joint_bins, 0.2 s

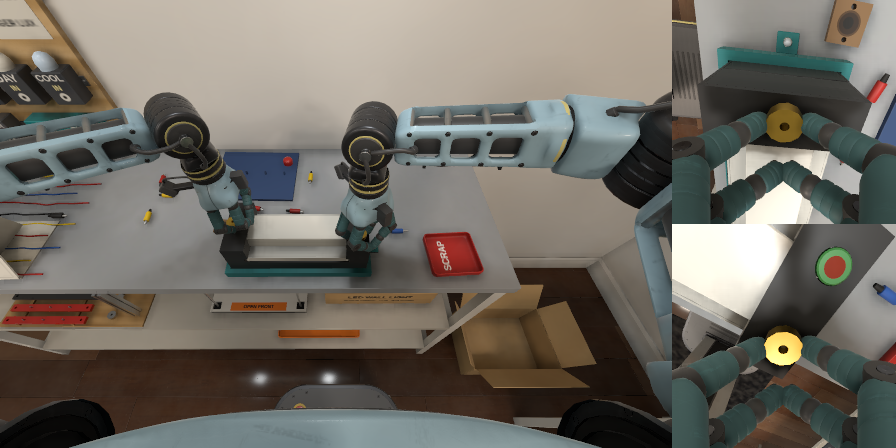R joints 97 26 -102 104 -82 84 -45, 404 -57 911, -9 -6 -99, 53 -85 0, 19, tips 18 -18 130, 19 17 131, -19 5 126, -19 -6 126. L joints 95 55 -101 111 -87 77 61, 448 190 912, 1 -11 -99, 100 10 0, 19, tips 18 18 130, 19 -17 131, -19 -6 126, -19 5 126. Torso joints 672. Base. Head 0 55. Camera 126 1 1361, 57 0 -82, 0 -100 0

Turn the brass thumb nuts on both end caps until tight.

130 129 125 130 132 116 218 9 128 128 128 128 130 130 128 130 130 128 126 130 133 126 122 126 136 132 41 9 128 128 129 128 128 129 128 126 129 128 130 130 129 128 128 128 128 128
